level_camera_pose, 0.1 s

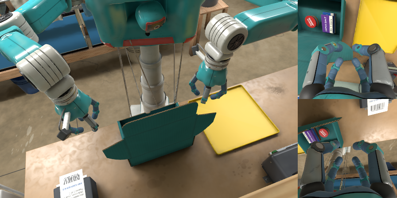R -201 475 280, 6 100 2, -77 3 64, 40, tips 0 -29 123, 24 0 124, 0 24 124, -24 0 124. L 139 505 383, -6 100 -3, 34 5 94, 31, tips 0 23 123, 22 0 123, 0 -22 123, -23 0 122. Base. Camera 753, -5 80 59, 100 7 0
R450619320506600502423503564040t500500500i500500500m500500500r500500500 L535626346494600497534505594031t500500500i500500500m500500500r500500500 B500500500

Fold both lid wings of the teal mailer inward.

R456623312507600502412505547022t500509497i484500494m500484494r516500494 L539627340493600498544505590030t500500501i499500500m500501500r501500500
